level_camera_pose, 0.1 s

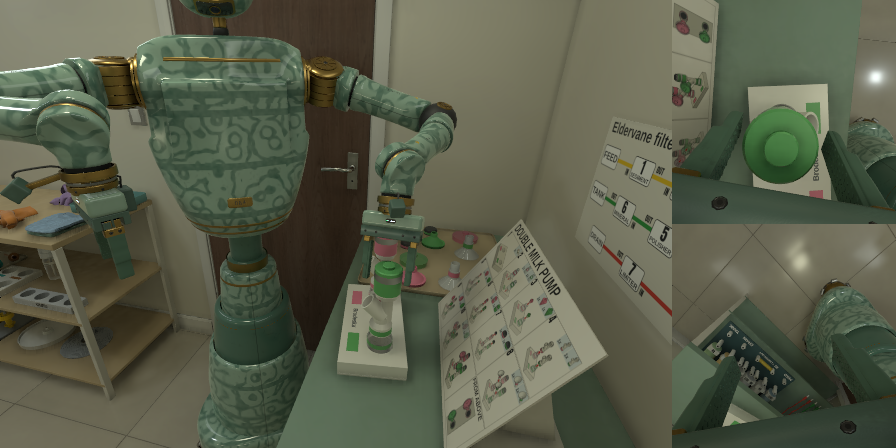R -352 275 478, 1 100 -1, -72 1 70, 80. L 99 356 562, -10 94 -32, -93 2 37, 70. Base. Camera 1366, 0 40 91, 100 0 0
R412569369501600499428501570080 L525589391490594468407502537070 B500500500

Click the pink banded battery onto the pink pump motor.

R412569370 L525587392490594468407503537070
